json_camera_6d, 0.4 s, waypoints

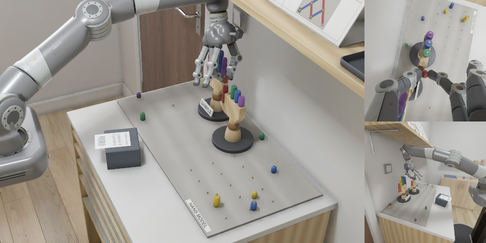R 141 -154 1718, 13 95 28, -83 26 -50, 9, tips 0 -18 175, 30 103 174, 0 14 177, -30 95 176. Base. Camera 1127, 0 -81 -59
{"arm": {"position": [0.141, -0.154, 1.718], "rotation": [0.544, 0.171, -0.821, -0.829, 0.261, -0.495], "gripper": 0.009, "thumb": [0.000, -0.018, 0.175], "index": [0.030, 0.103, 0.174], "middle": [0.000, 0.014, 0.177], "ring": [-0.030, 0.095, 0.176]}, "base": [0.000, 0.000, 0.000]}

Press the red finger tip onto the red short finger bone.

{"arm": {"position": [0.145, -0.152, 1.725], "rotation": [0.540, 0.179, -0.823, -0.831, 0.265, -0.488], "gripper": 0.000, "thumb": [0.000, 0.008, 0.162], "index": [0.030, 0.108, 0.170], "middle": [0.000, -0.024, 0.154], "ring": [-0.030, 0.095, 0.176]}, "base": [0.000, 0.000, 0.000]}
